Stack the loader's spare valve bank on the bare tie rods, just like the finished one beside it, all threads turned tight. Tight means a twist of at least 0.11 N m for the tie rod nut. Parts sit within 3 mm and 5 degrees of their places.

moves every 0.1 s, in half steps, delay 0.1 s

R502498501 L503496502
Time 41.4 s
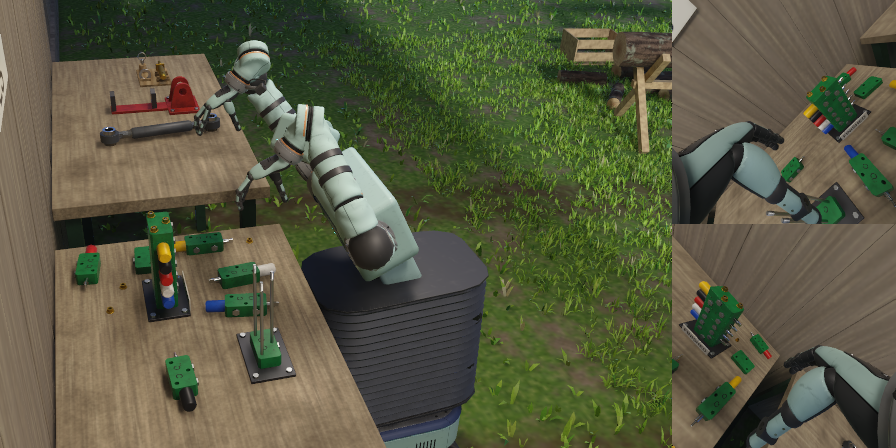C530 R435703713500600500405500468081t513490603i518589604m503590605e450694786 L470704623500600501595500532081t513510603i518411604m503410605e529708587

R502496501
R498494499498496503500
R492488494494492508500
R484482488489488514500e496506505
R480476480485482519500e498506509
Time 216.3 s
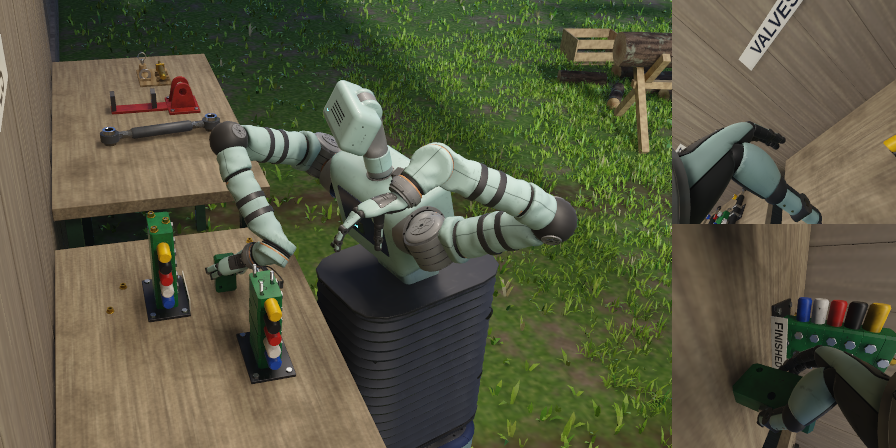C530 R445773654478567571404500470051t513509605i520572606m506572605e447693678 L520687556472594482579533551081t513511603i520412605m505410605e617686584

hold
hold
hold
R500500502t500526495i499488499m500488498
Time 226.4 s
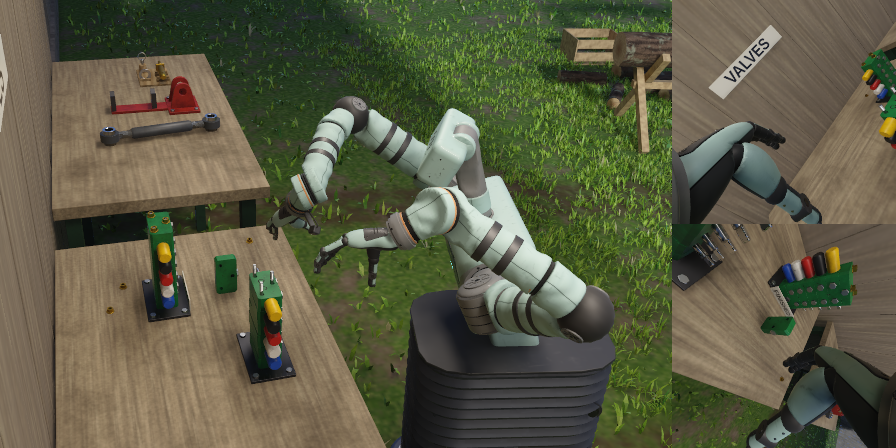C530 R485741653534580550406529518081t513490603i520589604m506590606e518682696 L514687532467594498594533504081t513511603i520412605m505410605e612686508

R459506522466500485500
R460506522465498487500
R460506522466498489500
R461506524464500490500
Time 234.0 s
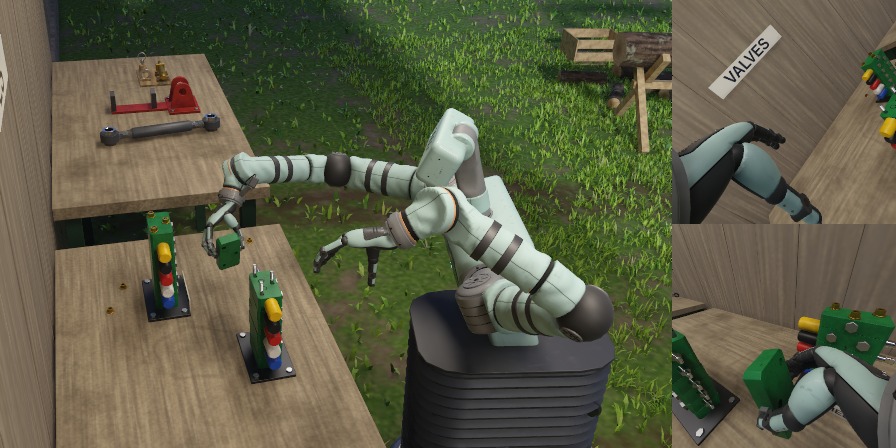C530 R448746640538575447412511453051t512507605i520570605m505570605e512727716 L514687532467594498594533504081t513511603i520412605m505410605e612686508

R527438436534492511500
R529436435535494513500
R532438439534496515500
R533440441532498518500
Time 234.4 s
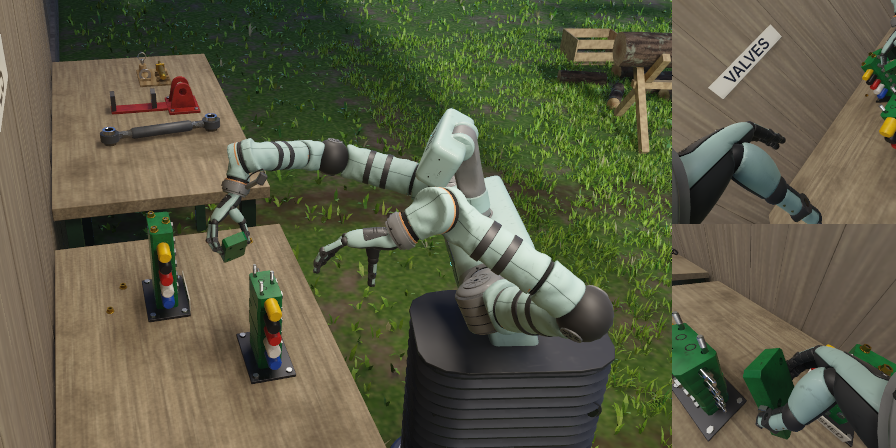C530 R454734627534589472414518452051t514507605i520571605m505570605e508712702 L514687532467594498594533504081t513511603i520412605m505410605e612686508

R535444442532500518500
R536448444533502520500
R536452446531504522500
R537458448529504523500t501533492
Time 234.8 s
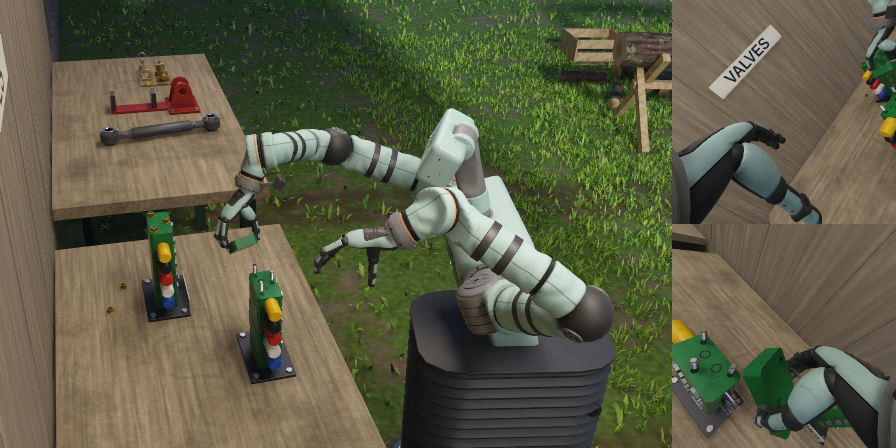C530 R460724614522598496412518456051t515507605i520571605m505570605e510698687 L514687532467594498594533505081t513511603i520412605m505410605e612686508

R538464450528504523500
R537472454528504523500
R536480458528506523500
R533490461525506522500
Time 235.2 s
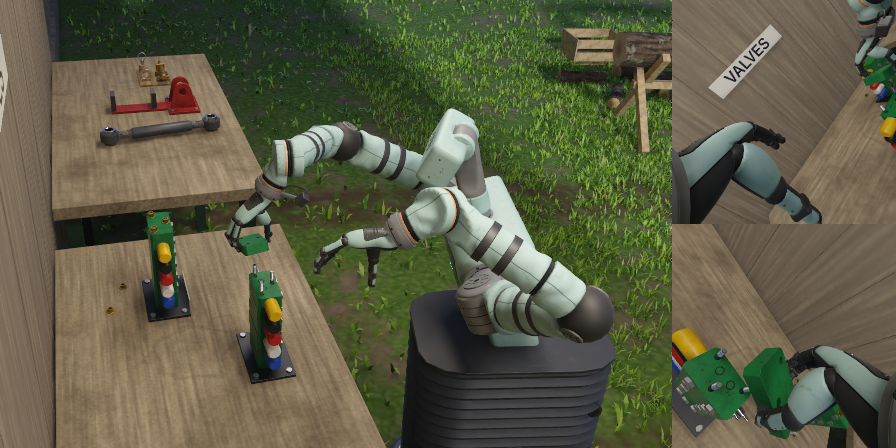C530 R467718603505598517408511462051t515507605i520571605m505570605e515688672 L514687532467594498594533504081t513511603i520412605m505410605e612686508

R529498469524504518500
R524506476521504517500t499533492
R518510482517504514500
R515508487513504511500
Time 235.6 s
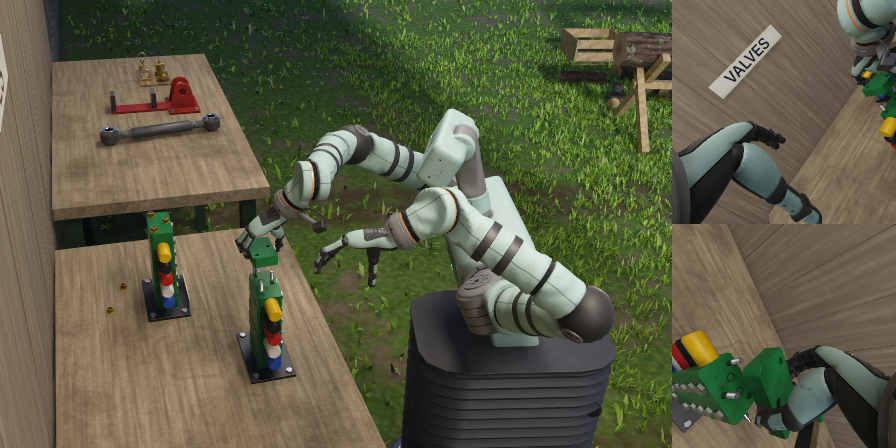C530 R472719596491593536405504468051t515507605i520571605m505570605e520685660 L514687532467594498594533504081t513511603i520412605m505410605e612686508

R512506492513502509500
R509502495508502506500
R508498498503502503500
hold
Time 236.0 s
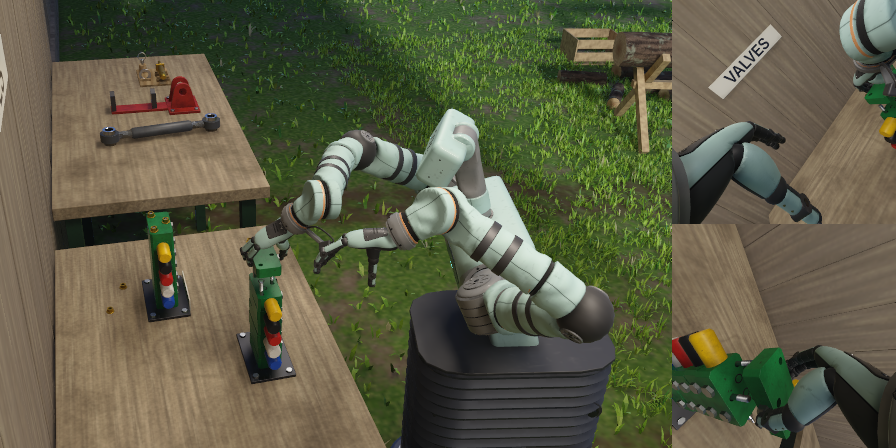C530 R474721594486589544405500470051t514507605i520570605m506570605e522685654 L514687532467594498594533504081t513511603i520412605m505410605e612686508

hold
hold
hold
hold
R506492505
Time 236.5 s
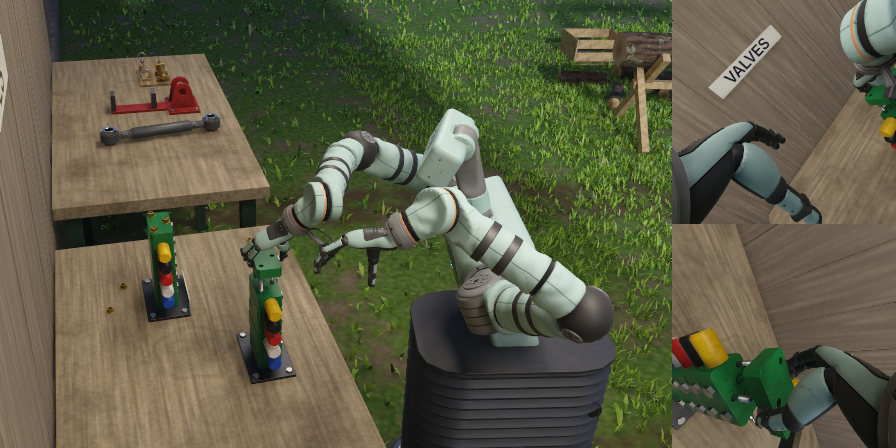C530 R474722594486588545404500470051t514507605i520570605m506570605e522685654 L514687532467594498594533504081t513511603i520412605m505410605e612686508

Rt499534492i499482498m499483496
hold
hold
E509494
